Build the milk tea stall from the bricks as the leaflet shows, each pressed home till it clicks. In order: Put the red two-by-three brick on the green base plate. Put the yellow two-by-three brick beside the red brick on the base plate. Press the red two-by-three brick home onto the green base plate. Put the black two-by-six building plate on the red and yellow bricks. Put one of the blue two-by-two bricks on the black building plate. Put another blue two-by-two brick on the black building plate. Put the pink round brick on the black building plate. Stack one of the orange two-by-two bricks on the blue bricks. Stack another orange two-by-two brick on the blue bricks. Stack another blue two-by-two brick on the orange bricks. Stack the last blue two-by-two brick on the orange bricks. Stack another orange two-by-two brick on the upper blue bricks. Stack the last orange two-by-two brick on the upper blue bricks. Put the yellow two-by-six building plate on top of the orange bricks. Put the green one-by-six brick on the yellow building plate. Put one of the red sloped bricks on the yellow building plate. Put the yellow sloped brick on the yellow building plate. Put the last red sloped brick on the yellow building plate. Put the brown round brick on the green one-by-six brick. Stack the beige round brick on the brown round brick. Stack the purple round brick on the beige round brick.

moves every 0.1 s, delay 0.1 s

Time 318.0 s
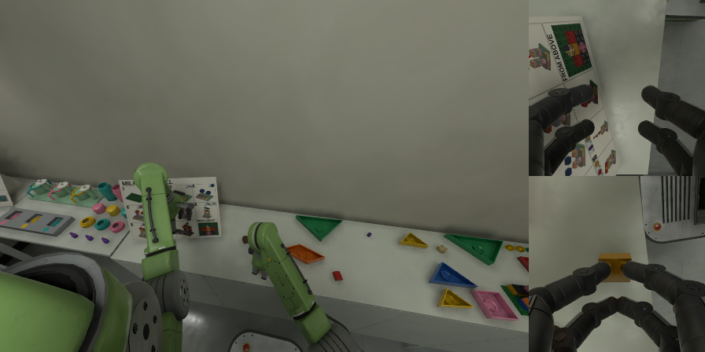C544 R501681312499600500468499405010t519487646i518513646m482505645r482495645e541635248 L422646339500600500481500402043t519529646i518471646m482471646r482529647e447609270

R501495499t500516492i500476488m500477486r500523486
Rt500517492i500475487m500476486r500524486
Rt500518491i500474486m500475485r500525485
Rt500519490i500473485m500474484r500526484
Rt500520490i500472484m500473483r500527483 B500497500
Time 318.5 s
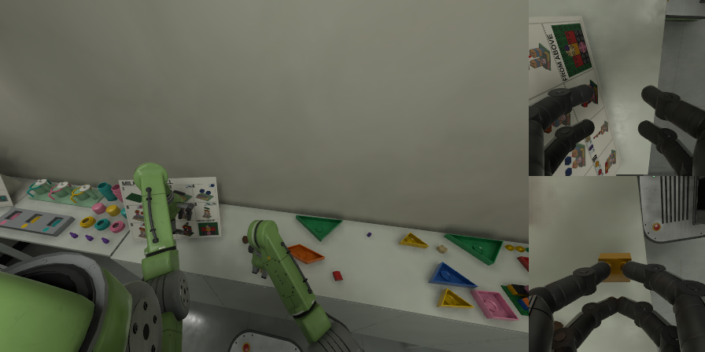C544 R501679312499600499468499405010t519487646i518513646m482505645r482495645e541634248 L422646339500600500481500402043t519529646i518471646m482471646r482529647e447609270

Rt500521489i500471483m500472482r500528482 B500490501
Ri500470483m500471481r500529481 B500480501
Rt500522488i500469482m500470480r500530480 B500469502
R505499498t500523487i500468480m500469479r500531479 B500458502
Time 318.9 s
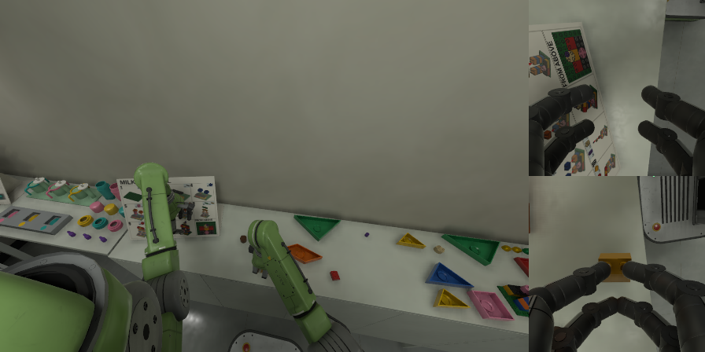C544 R502679311500600499468499405010t519487646i518513646m482505645r482495645e542634248 L424647339501600500481500402043t519529646i518471646m482471646r482529647e449609270

Rt500524487i500467480m500468478r500532478 B500449503
Rt500525486i500466479m500467477r500533477 B500443503
B501439503
B501436504
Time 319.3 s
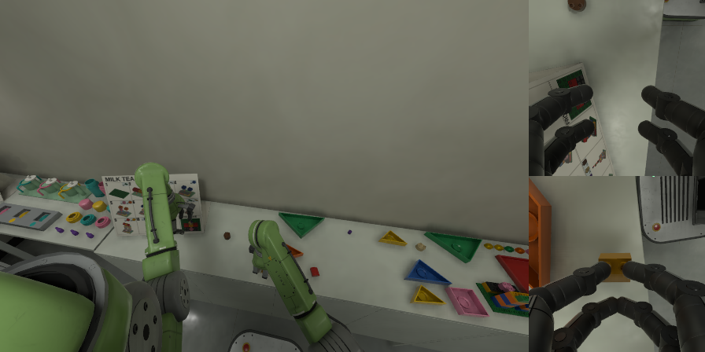C544 R501679312499600499468499405010t519488646i518513646m482505645r482495645e538634249 L423646339500600500481500402043t519529646i518471646m482471646r482529647e445609271

B501434504
B500435504
B500438503
B500443503
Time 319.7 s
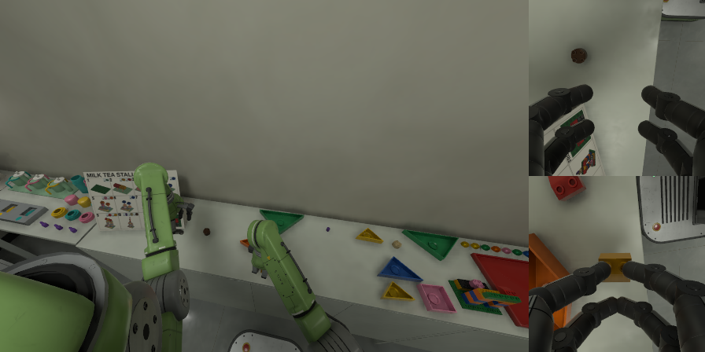C544 R501679312499600499468499405010t519488646i518513646m482505645r482495645e537634249 L422646339500600500481500402043t519529646i518471646m482471646r482529647e444609271

B500450503
B500458502
B500468502
B500478501
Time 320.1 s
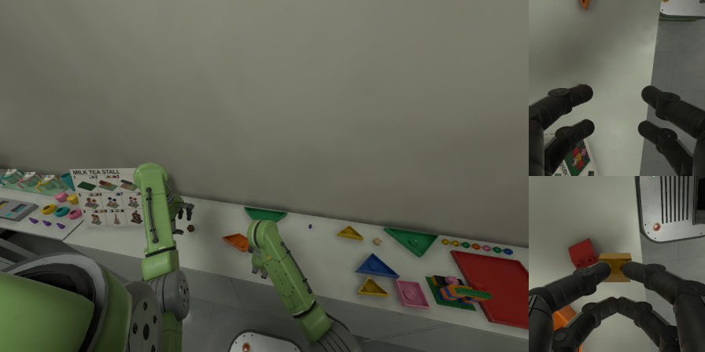C544 R500679312499600500468499405010t519488646i518513646m482505645r482495645e537634249 L422646339500600501482500402043t519529646i518471646m482471646r482529647e444609271

B500489501
hold
hold
hold
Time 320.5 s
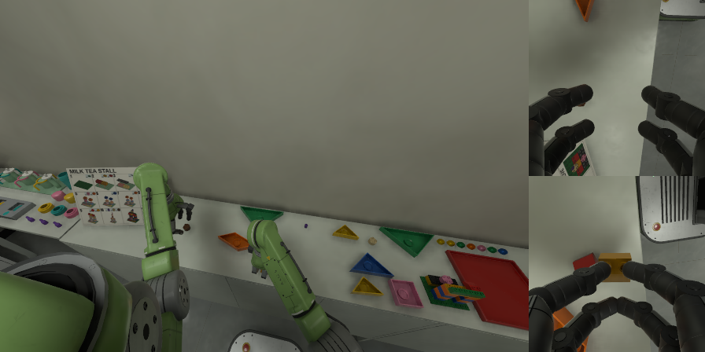C544 R500679312499600499468499405010t519488646i518513646m482505645r482495645e540634249 L422646339500600500482500402043t519529646i518471646m482471646r482529647e446609270

hold
hold
hold
hold
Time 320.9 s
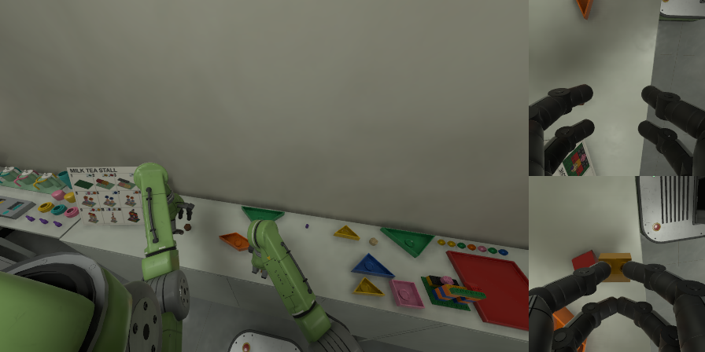C544 R501679312499600499468499405010t519488646i518513646m482505645r482495645e541634248 L423646339500600500481500402043t519529646i518471646m482471646r482529647e448609270

hold
hold
R510497500500502500500
R522493501500504500500
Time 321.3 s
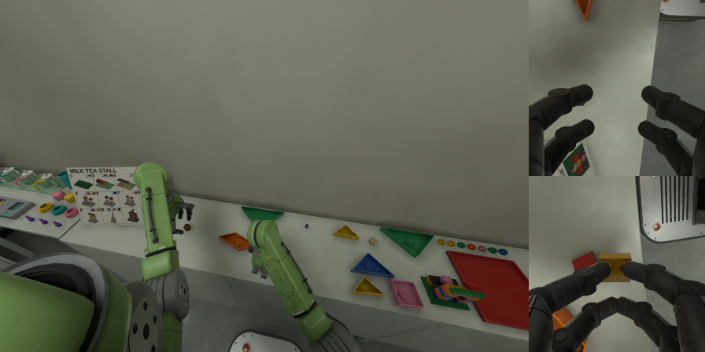C544 R501679312499600499468499405010t519488646i518513646m482505645r482495645e541634248 L422646339500600500481500402043t519529646i518471646m482471646r482529647e447609270

R536489501500507500500
R546486502500510500500
R555484503500513500500
R560483504500514499500
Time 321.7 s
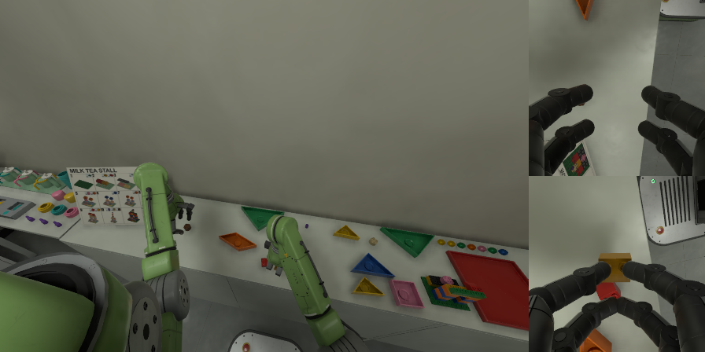C544 R517674313499600500457499410009t519488646i518513646m482505645r482495645e545633245 L422646339500600500481500402043t519529646i518471646m482471646r482529647e447609270

R562483504500514499500
R561482504500514499500
R561482504500515499500
R562482504499515499500
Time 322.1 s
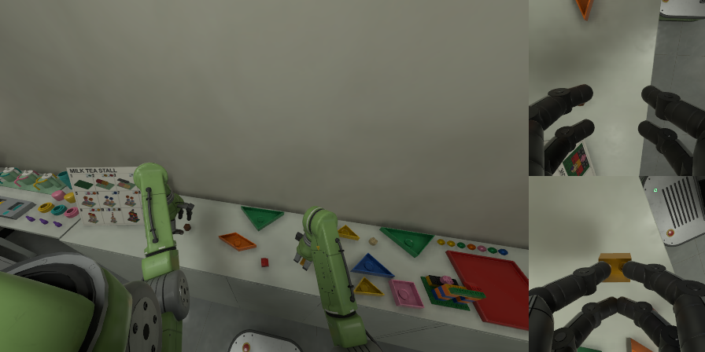C544 R543667315498600500439499421009t519488646i518513646m482505645r482495645e551630242 L422646339500600500481500402043t519529646i518471646m482471646r482529647e447609270

R563482504499515499500
R563482504500514499500
R562482504500514498500
R562483503500514498500
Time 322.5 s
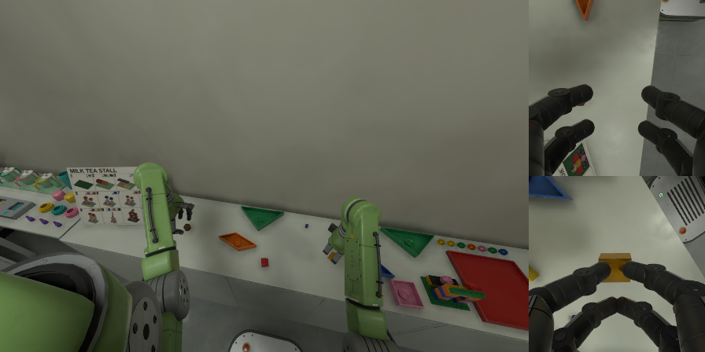C544 R569660317498600500424499435009t519488646i518513646m482505645r482495645e555624245 L422646339500600500481500402043t519529646i518471646m482471646r482529647e447609270

R563486500500515499500
R564489496500515499500
R564495491500514499500
R564500488500514499500
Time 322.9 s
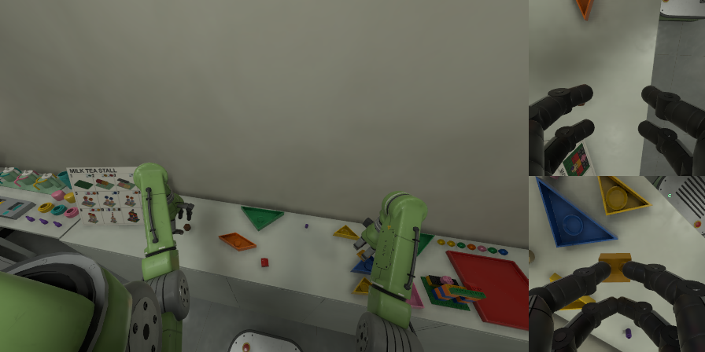C544 R595654316498600500412499453009t519488646i518513646m482505645r482495645e562619251 L422646339500600500481500402043t519529646i518471646m482471646r482529647e447609270

R563503485500515499500
R563504483500515498500
R562506483500514498500
R562506483500514499500
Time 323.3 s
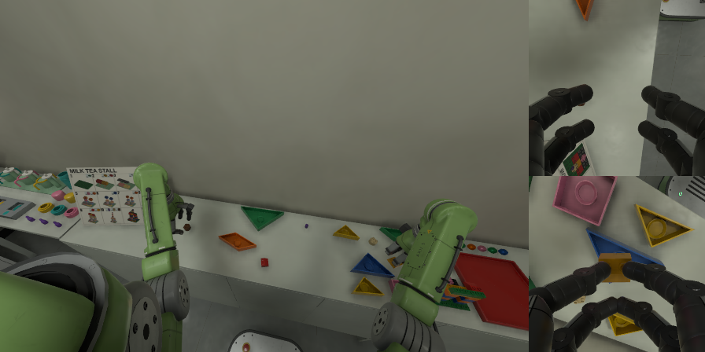C544 R621656310499600500404499472009t519488646i518513646m482505645r482495645e573618255 L422646339500600500481501402043t519529646i518471646m482471646r482529647e447609270

R562505483500515499500
R562505483500515498500
R562505483500514498500
R561505483500514499500
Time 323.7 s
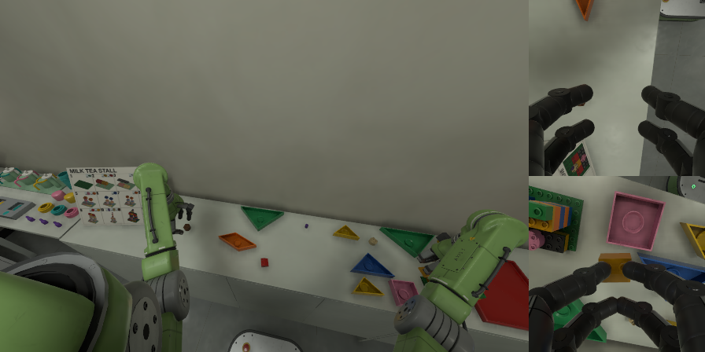C544 R647659303499600500400499493009t519488646i518513646m482505645r482495645e587618258 L422646339500600500481501402043t519529646i518471646m482471646r482529647e447609270

R556504485501513499500
R549503487501511498500
R538502489501509498500
R528501491500507498500
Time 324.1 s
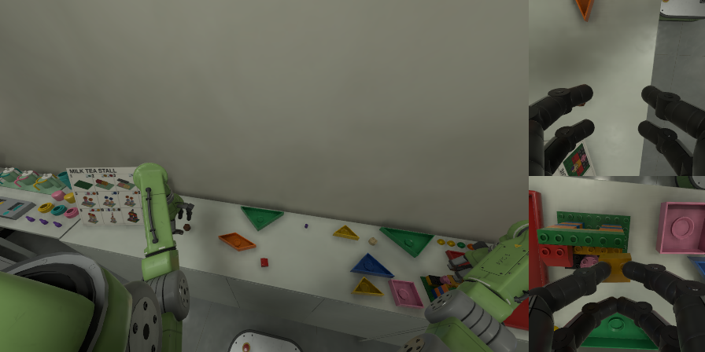C544 R669661297498600500401498510009t519488646i518513646m482505645r482495645e603613259 L422646339500600500481500402043t519529646i518471646m482471646r482529647e446609270

R518500494500505498500
R511499497
R505499498
hold
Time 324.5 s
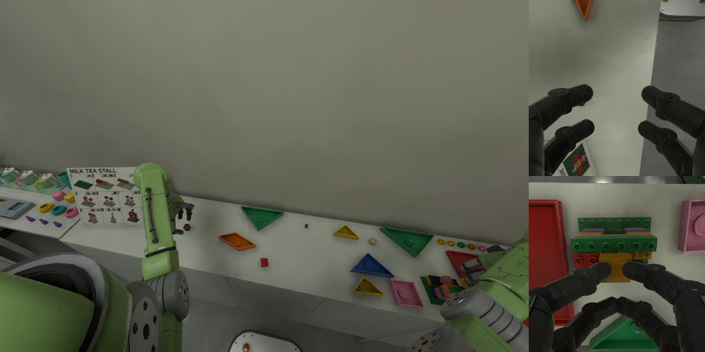C544 R677662295499600500401499516009t519488646i518513646m482505645r482495645e609609260 L422646339500600500481500402043t519529646i518471646m482471646r482529647e447609270

hold
hold
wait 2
R497498500
hold
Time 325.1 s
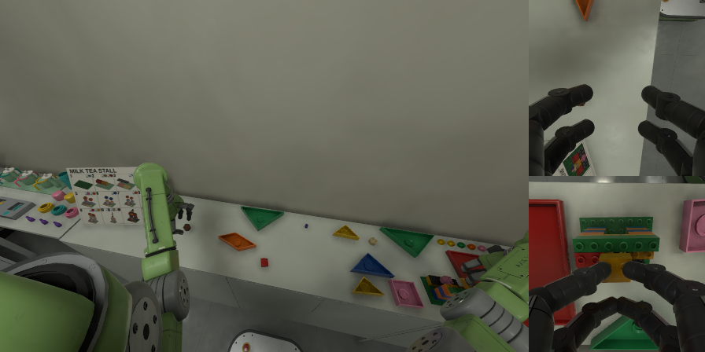C544 R677662295500600500401500516009t519488646i518513646m482505645r482495645e609609260 L422646339500600500481500402043t519529646i518471646m482471646r482529647e447609270

hold
hold
R498500501500501500500
R498503502500502500500
R499506501
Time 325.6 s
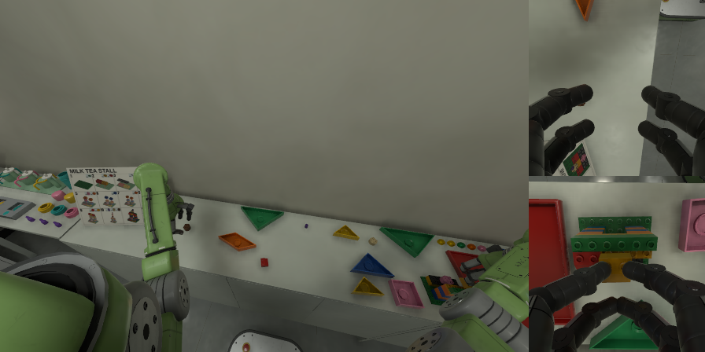C544 R677662296500600500401500517009t519488646i518513646m482505645r482495645e609609260 L422646339500600500481500402043t519529646i518471646m482471646r482529647e447609270

R499509500
R499509499
R499508498
R501504496
